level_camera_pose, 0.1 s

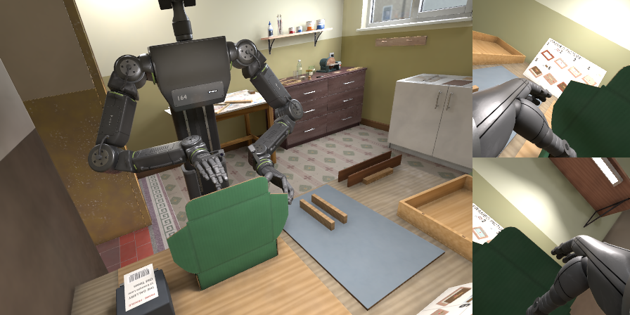R -84 341 553, 31 64 -70, 26 -77 -59, 81, tips 12 -10 103, 18 88 105, 3 90 105, -11 90 102, -23 85 87. L 53 443 627, -35 35 -87, -93 0 38, 81, tips 12 10 103, 18 -88 105, 3 -90 105, -11 -90 102, -24 -87 86. Base. Camera 1442, -6 43 90, 99 13 0
R479585388531564430526423441081t500500500i500500500m500500500r500500500l500500500 L513611407465535413407500538081t500500500i500500500m500500500r500500500l500500500 B500500500

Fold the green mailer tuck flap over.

R484585378529569433527427437081l499503498 Lt500499500i500499500l500499500
